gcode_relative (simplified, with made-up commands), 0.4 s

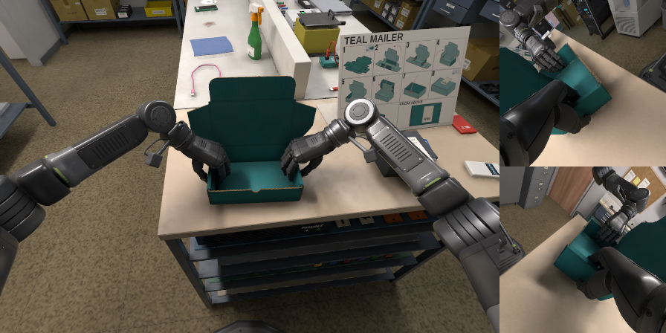R 495 -126 22, -3 19 -98, -17 97 19, 5, tips 15 39 122, 21 60 125, 4 59 123, -12 57 121, -28 59 109. L 482 100 22, 0 0 -100, 5 100 0, 10, tips 15 -34 124, 19 -59 125, 4 -59 124, -12 -60 120, -27 -60 109. Base. Head 0 48. Camera 79 0 542, 66 0 -76, 0 -100 0

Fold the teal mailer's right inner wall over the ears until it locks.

T1 G91 G1 X0.1 Y0.3 Z0.0 A0.0 B0.0 C0.0 S0.5
T1 M100 (index) -0.8 -0.9 1.1
T1 M100 (middle) -0.1 -1.1 0.3
T1 M100 (ring) 0.0 1.1 0.3
T1 M100 (little) -0.1 -1.5 0.0
T2 G91 G1 X0.1 Y0.3 Z-0.1 A0.0 B0.0 C0.0 S48.5
T2 M100 (thumb) -0.1 22.6 1.5
T2 M100 (index) 1.7 -16.6 1.0
T2 M100 (middle) 0.0 -17.4 1.2
T2 M100 (ring) 0.0 -16.3 1.2
T2 M100 (little) 0.2 -18.7 0.1
